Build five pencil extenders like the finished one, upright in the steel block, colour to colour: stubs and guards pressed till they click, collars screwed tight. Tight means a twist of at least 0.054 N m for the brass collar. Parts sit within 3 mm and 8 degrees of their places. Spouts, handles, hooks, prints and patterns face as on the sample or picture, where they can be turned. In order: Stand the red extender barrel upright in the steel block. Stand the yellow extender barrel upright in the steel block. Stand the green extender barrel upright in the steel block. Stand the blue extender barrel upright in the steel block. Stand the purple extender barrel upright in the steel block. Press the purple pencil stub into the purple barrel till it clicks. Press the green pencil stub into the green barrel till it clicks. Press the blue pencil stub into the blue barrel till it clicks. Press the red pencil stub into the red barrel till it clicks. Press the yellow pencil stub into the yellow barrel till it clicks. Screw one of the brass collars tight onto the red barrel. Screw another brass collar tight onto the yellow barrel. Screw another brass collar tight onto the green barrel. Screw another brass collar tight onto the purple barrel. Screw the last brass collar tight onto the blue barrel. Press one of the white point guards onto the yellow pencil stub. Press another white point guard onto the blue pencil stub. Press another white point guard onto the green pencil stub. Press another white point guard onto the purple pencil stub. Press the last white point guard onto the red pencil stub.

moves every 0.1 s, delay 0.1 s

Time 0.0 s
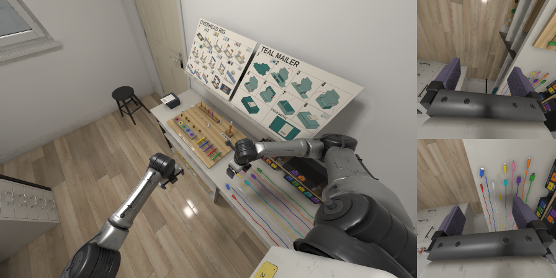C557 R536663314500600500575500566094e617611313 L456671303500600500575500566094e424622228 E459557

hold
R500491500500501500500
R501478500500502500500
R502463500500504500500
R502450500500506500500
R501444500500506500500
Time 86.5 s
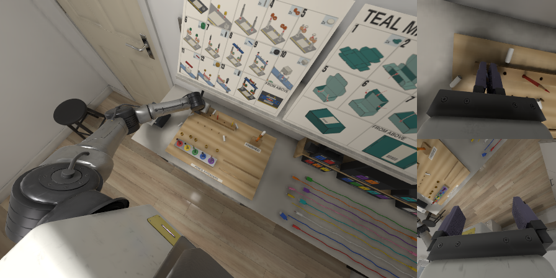C570 R589558213500600500550500413094e619550147 L495687371521590537588500452006e415625316 E537569

L500484500e496491505
L500482500
L498483497
L495487491
L491490483
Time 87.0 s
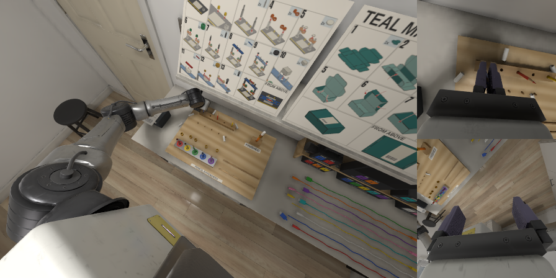C570 R589558213500600500550500413094e619550147 L494679371521590537588500452006e413622318 E537569

L488491475
L490488466
L495485458
L500482451
L503481446
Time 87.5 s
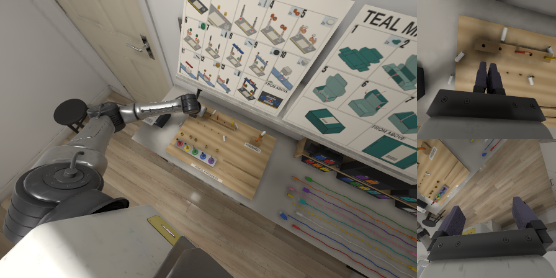C570 R589558213500600500550500413094e619550147 L490672355521590538588500452006e403620315 E537569

L504480443e496502497
L505480443
L506479443
L506480442
L506483443
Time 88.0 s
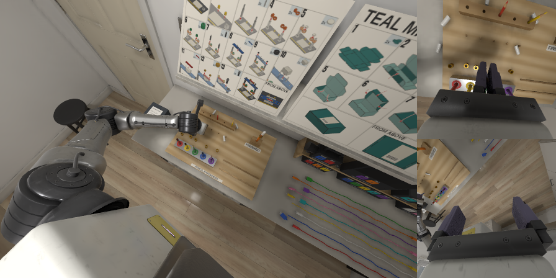C570 R589558213500600500550500413094e619550147 L492661325521590538588500452006e401622312 E537569

L506485446
L506491456
L504499469
L502507483
L501511494
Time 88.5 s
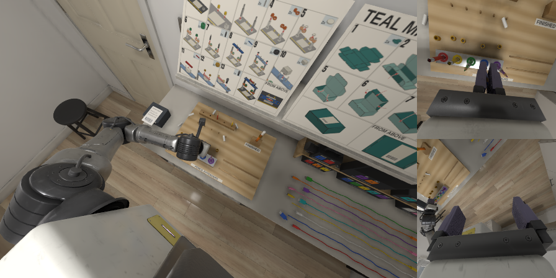C570 R589558213500600500550500413094e619550147 L495654299521590537588500452006e410632307 E537569

L500509500
L500505501500501500500
hold
L500501500
hold
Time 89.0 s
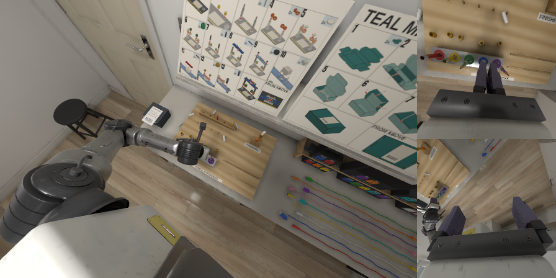C570 R589558213500600500550500413094e619550147 L495658298521590537588500452006e409633306 E537569

hold
L501504500
L501508501
L500508501
L500505500
L500505500e500498501
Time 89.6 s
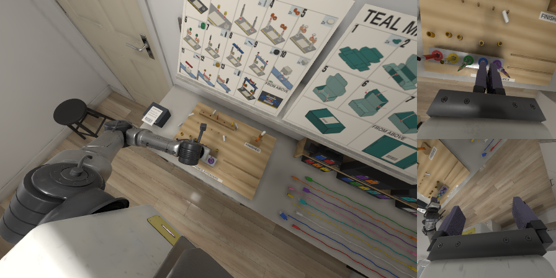C570 R589558213500600500550500413094e619550147 L495661298521591537588500452006e409634305 E537569

L500505500
L500503500
hold
hold
hold
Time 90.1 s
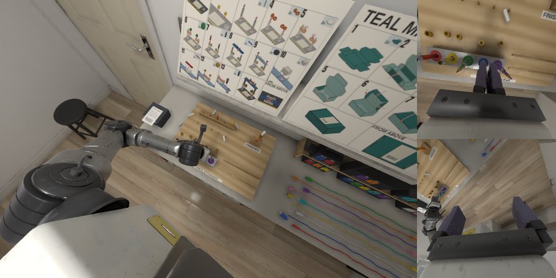C570 R589558213500600500550500413094e619550147 L495663298521590537588500452006e408633305 E537569

L500504500
L500509500
L500513500
L500514500
L500513500
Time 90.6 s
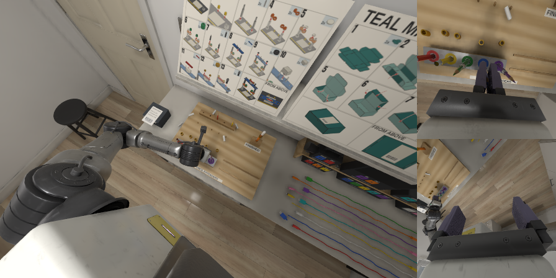C570 R589558213500600500550500413094e619550147 L495667298521591537588500452006e408634304 E537569

L500511500
L499510500
L500508500
L500509500
L500510499
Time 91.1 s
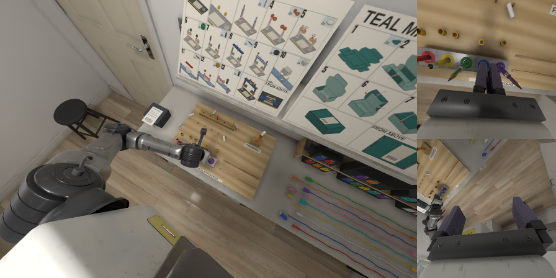C569 R589558213500600500550500413094e619550147 L495671298521590537588500452006e407635302 E537569

L499511499
L499510499
L499507499
L499504498
L499502499
L500501499
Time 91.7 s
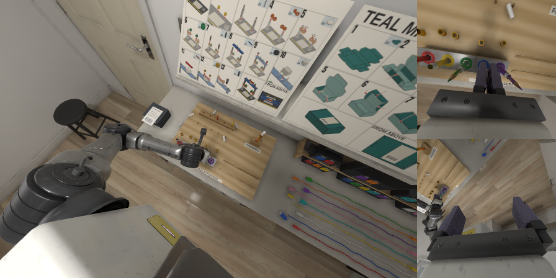C569 R589558213500600500550500413094e619550147 L495671298521590538588500452006e407635302 E537569

L500500499
hold
hold
L500500499499500500516
hold
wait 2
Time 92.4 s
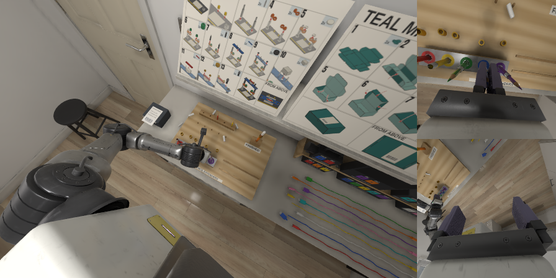C570 R589558213500600500550500413094e619550147 L495671298521590538588500452008e407635302 E537569

hold
hold
L501498503
L503494507
L507488513
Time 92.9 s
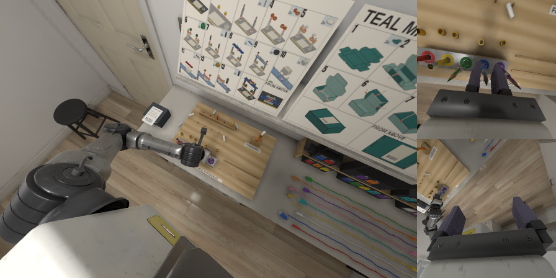C570 R589558213500600500550500413094e619550147 L495670299521591537588500452022e407635302 E537569

L510482518
L513481525e512490516
L515484533e513488518
L516491542500500501504e511488516
L517500550e511489514
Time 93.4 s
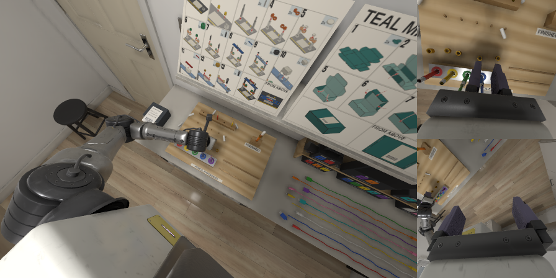C570 R589558213500600500550500413094e619550147 L502662312521591537588500452022e412631309 E537569

L517508554
L516513555
L515518552
L515522551
L513524546
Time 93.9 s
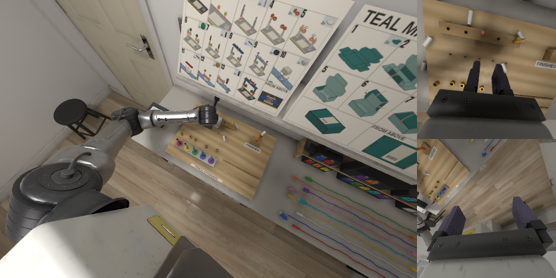C570 R589558213500600500550500413094e619550147 L511669341520591537588500452026e419627315 E537569

L510523535
L507522524
L506521514
L504517506
hold
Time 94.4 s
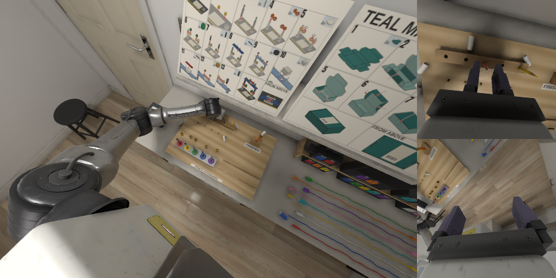C570 R589558213500600500550500413094e619550147 L515680356520591537588500452026e428628316 E537569

L499502500
hold
L500500500
L501503501e501498502
L502508504
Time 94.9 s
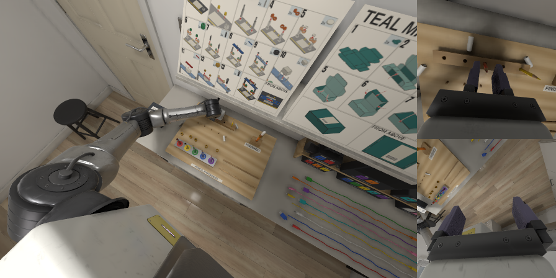C570 R589558213500600500550500413094e619550147 L515681357520591537588500452026e429629315 E537569

L502511506
L503513505
L503510503
hold
L500501501
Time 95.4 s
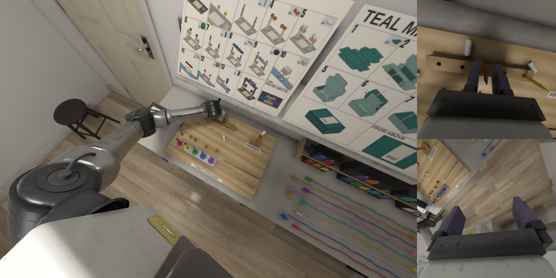C570 R589558213500600500550500413094e619550147 L517687359520591537588500452026e432630315 E537569

L500500501500500500474
L500500500
hold
hold
hold
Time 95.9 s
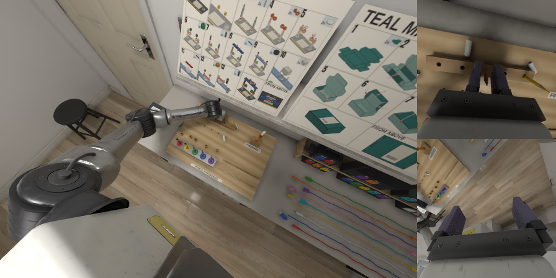C570 R589558213500600500550500413094e619550147 L517687359520591537588500452017e432630315 E537569

hold
hold
hold
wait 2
L500495500
L500489500
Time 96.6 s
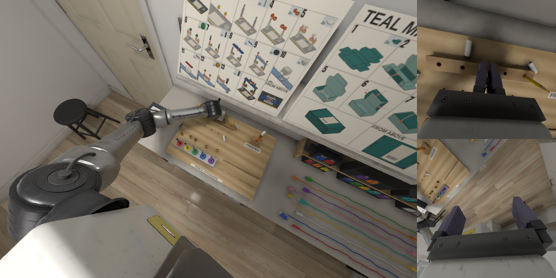C570 R589558213500600500550500413094e619550147 L517687359520591537588500452006e432630315 E537569

L500484501
L500482500
L498483496
L495487491
L491490483
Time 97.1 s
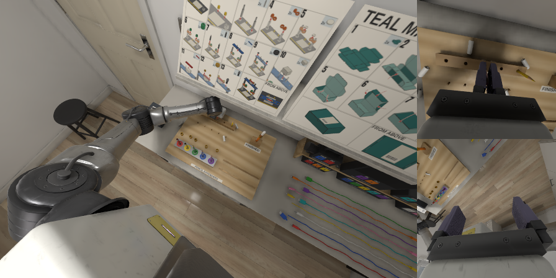C570 R589558213500600500550500413094e619550147 L516678358520591537588500452006e430627317 E537569

L486491476
L479490472
L473487470e467494497
L465483468e460489497
L459481468e455486496
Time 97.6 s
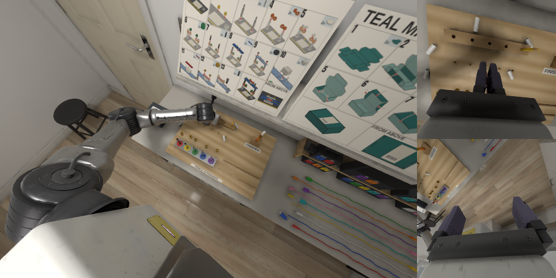C570 R589558213500600500550500413094e619550147 L505671344520591537588500452006e417626315 E537569

L455480469e453482495
L453479471e453477494
L453479472e453471494
L453480473
L452482474
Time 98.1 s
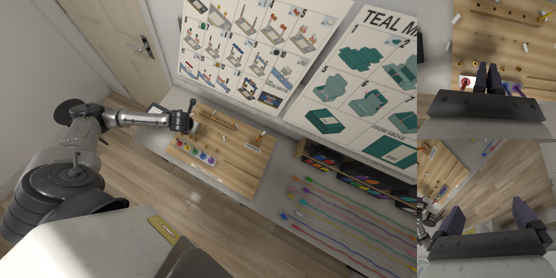C570 R589558213500600500550500413094e619550147 L481660327520591537588500452006e392615312 E537569

L454485477
L463491482
L474498487
L487506493
L496511498
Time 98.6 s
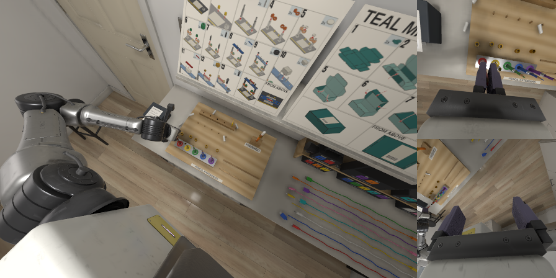C570 R589558213500600500550500413094e619550147 L461655317520591537588500452006e373596308 E537569

L500510500
L500506500
hold
hold
hold
L501504501
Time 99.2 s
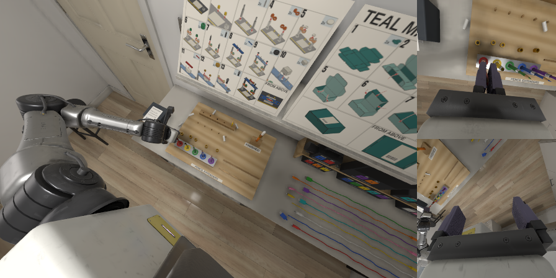C570 R589558213500600500550500413094e619550147 L461659317520591537588500452006e372596307 E537569

L501508501
L501508500
L501505500
L500505500
L500505500
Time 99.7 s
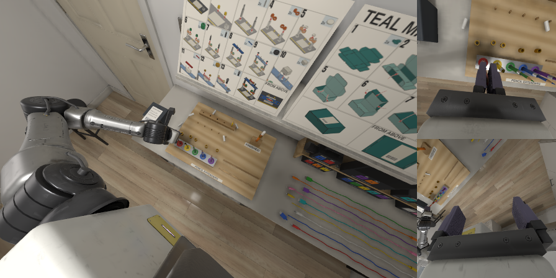C570 R589558213500600500550500413094e619550147 L461662317520591537588500452006e373599306 E537569

L500503500
hold
hold
L500504500
L500509500
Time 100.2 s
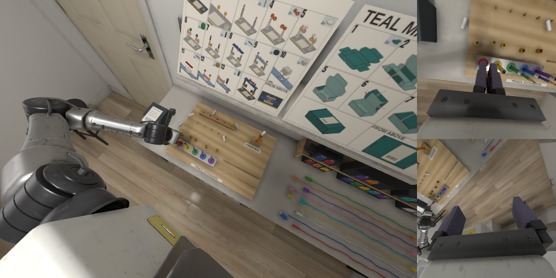C570 R589558213500600500550500413094e619550147 L461663317520591537588500452006e373599306 E537569

L500513500
L500515500
L500514500
L500511499
L500509500
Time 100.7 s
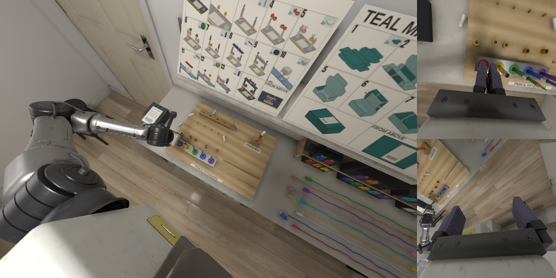C570 R589558213500600500550500413094e619550147 L461670317520591537588500452006e374603305 E537569

L500508500
L500509500
L500511499
hold
hold
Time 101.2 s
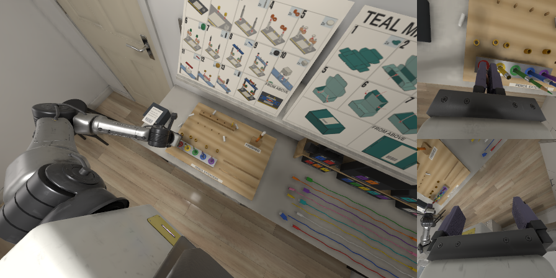C569 R589558213500600500550500413094e619550147 L461671317520590537587500452006e374604304 E537569

L499507498
L499504498
L499502499
L499501499
hold
hold
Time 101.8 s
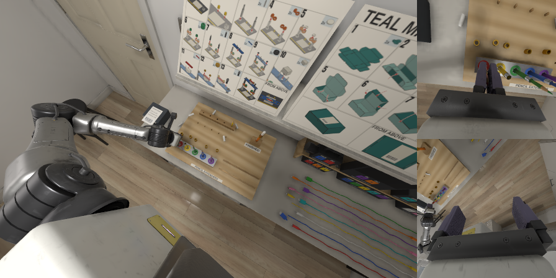C570 R589558213500600500550500413094e619550147 L461671317520590538588500452006e374604304 E537569

L500501499499500500516
hold
hold
hold
hold
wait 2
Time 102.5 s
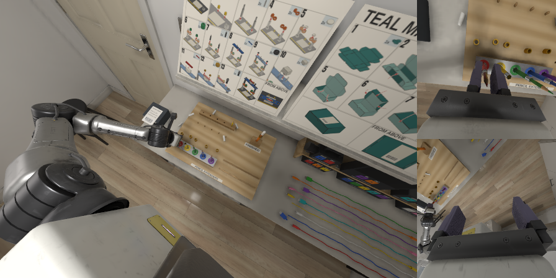C570 R589558213500600500550500413094e619550147 L461672317521591537588500452022e374604304 E537569

hold
L501497502
L504493507
L507488513
L510483518
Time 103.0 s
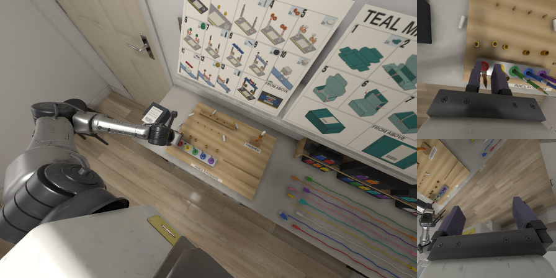C570 R589558213500600500550500413094e619550147 L462669319520591537588500452022e374604305 E537569

L517482521
L529484523e522513513
L542491521500500500504
L552499518
L558507512
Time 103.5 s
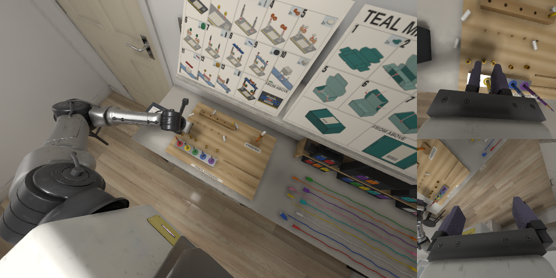C570 R589558213500600500550500413094e619550147 L478662331520591537588500452024e384609311 E537569

L560511506
L560515499
L558518491
L556520487e555523495
L555522487e554519493
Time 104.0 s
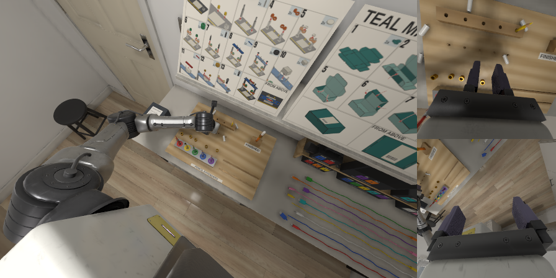C570 R589558213500600500550500413094e619550147 L510670331520591536588500452026e415629313 E537569

L550521498e549513493
L542517514e542505497
L532511527e533498502
L522507531e524495504
L514506528e517494504
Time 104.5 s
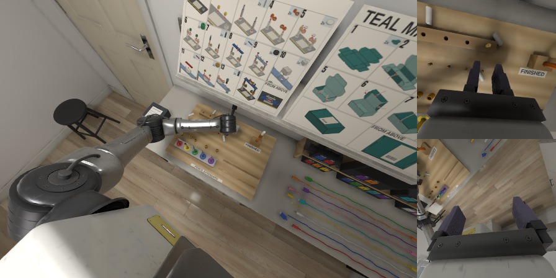C570 R589558213500600500550500413094e619550147 L533679336520591537588500452026e441634311 E537569

L510507523
L507506515
L503503507
hold
hold
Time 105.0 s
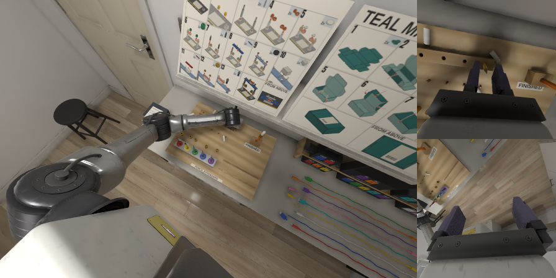C570 R589558213500600500550500413094e619550147 L537681345520591537588500452026e448632312 E537569

hold
L501505502
L502510505
L503513506
L502512505
L501507503
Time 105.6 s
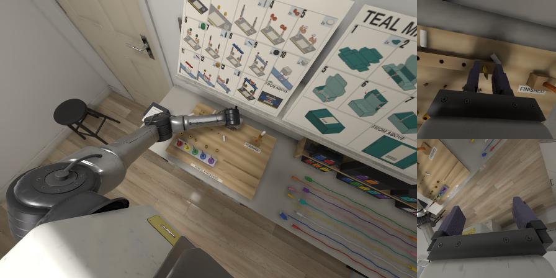C570 R589558213500600500550500413094e619550147 L538685346520591537588500452026e450632311 E537569

hold
L501500500
L501500500500500500474
hold
hold
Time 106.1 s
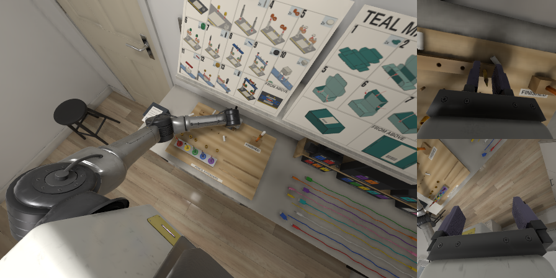C570 R589558213500600500550500413094e619550147 L539687347520591537588500452026e451633311 E537569

hold
hold
hold
hold
hold
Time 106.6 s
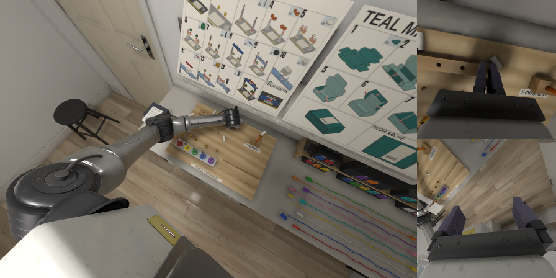C570 R589558213500600500550500413094e619550147 L539687347520591537588500452006e451633311 E537569

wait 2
L500495500
L500490500
L500484500
L499481499
L498483496
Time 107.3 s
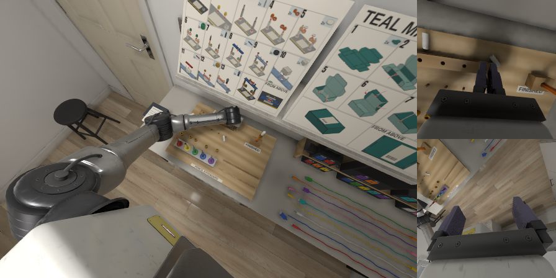C570 R589558213500600500550500413094e619550147 L539682347520591537588500452006e450632312 E537569

L495487492
L491490484
L486491477e482503500
L479491473e476503500
L473489473e471502500
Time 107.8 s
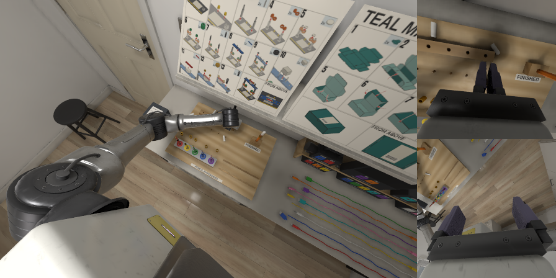C570 R589558213500600500550500413094e619550147 L533675339521591537588500452006e444632313 E537569

L465485474
L458483475
L454482477
L453483479
L453483480
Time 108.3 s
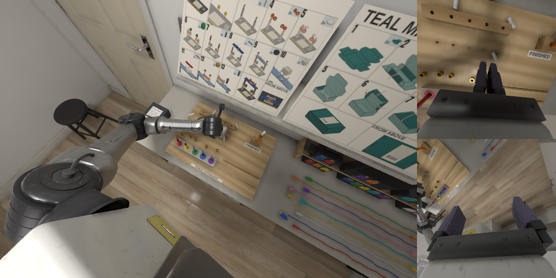C570 R589558213500600500550500413094e619550147 L512666325521591537587500452006e424631312 E537569

L452483481e454483500
L451483483
L451484484
L452486484
L455489485
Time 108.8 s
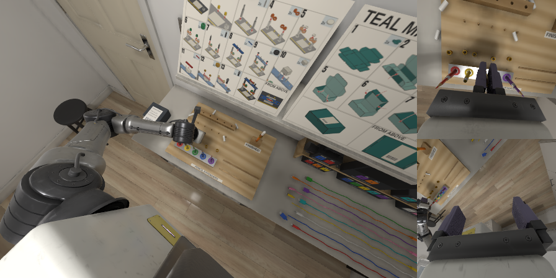C570 R589558213500600500550500413094e619550147 L486657315521591537588500452006e399622311 E537569

L464494489
L475500493
L487507496
L496511499
L500510500
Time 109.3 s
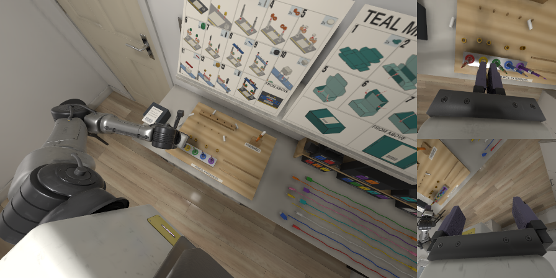C570 R589558213500600500550500413094e619550147 L472656310520591537588500452006e382611308 E537569

L501506500
L500502500
hold
hold
L501504501
L502508502
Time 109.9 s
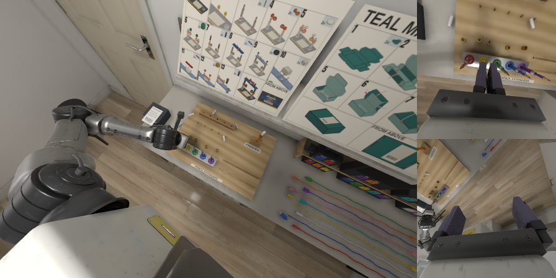C570 R589558213500600500550500413094e619550147 L472658310520591537588500452006e382611307 E537569

L501508502
L500506501
L500505500
L500505500
L500503500
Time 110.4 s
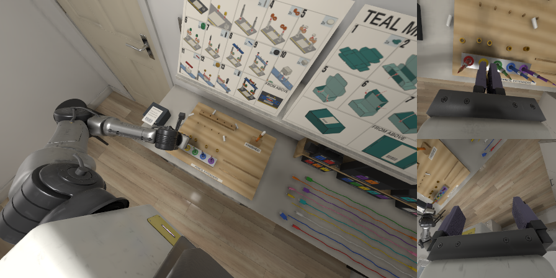C570 R589558213500600500550500413094e619550147 L472662311520591537588500452006e382613306 E537569

hold
hold
L500504500
L500509500
L500513500
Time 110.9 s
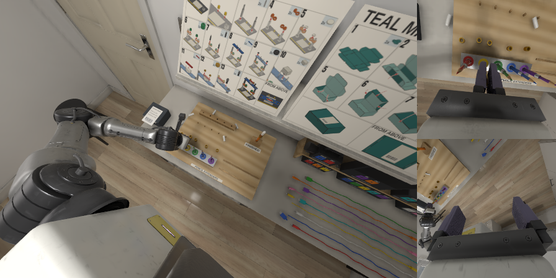C570 R589558213500600500550500413094e619550147 L472664311520591537588500452006e382613306 E537569

L500515500
L500514500e501502499
L500511499
L500508500
L500508500
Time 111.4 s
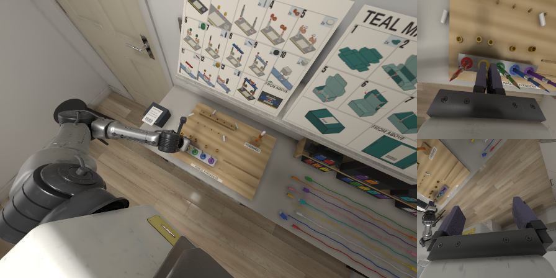C570 R589558213500600500550500413094e619550147 L472671311520591537588500452006e383616305 E537569

L500510500
L500512499
hold
hold
L499507498
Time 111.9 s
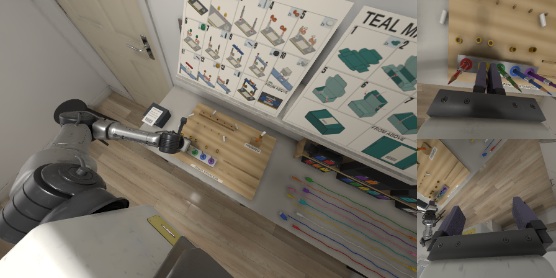C569 R590560214500600500551500414094e621552149 L473673312521590538588500452006e384617304 E537569

L499504498
L499502498
L499501499
hold
L499500499
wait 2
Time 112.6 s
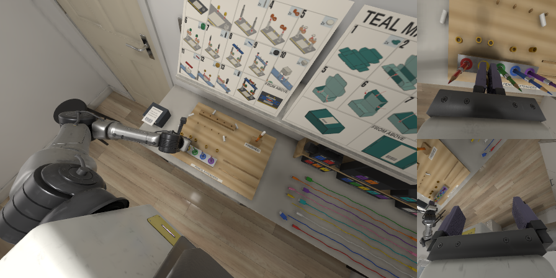C570 R589558213500600500550500413094e619550147 L472671311521590537588500452006e383616304 E537569

L500501499499500501516
hold
hold
L499500499
hold
hold
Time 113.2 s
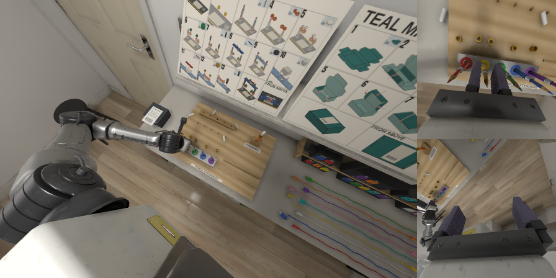C570 R589558213500600500550500413094e619550147 L472672311520591537588500452022e383616304 E537569

L502498503
L504493507
L507488513
L510483518
L511482524497492498500
